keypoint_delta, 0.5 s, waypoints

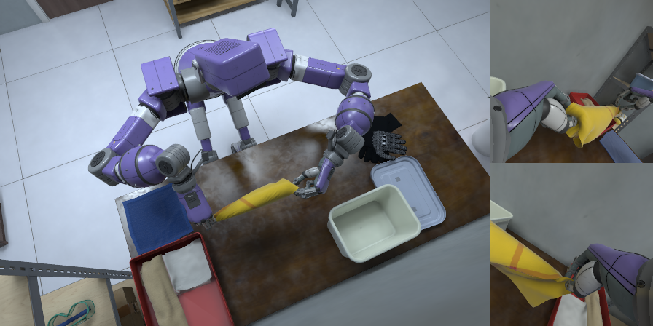R -110 942 181, 12 98 -15, 39 -19 -90, 0, tips 16 43 122, 23 58 125, 6 56 124, -10 43 56. L 147 953 280, -88 46 -11, -11 3 99, 0, tips 15 -45 122, 24 -57 125, 6 -51 123, -10 -43 56. Base. Camera 1200, 0 94 35, 100 0 0

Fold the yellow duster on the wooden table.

R497515499501500507504499499t501508497i499495498m500497499r499499500 L492462504516527495519525487t501492497i499507497m500501500r500500500 B500500500
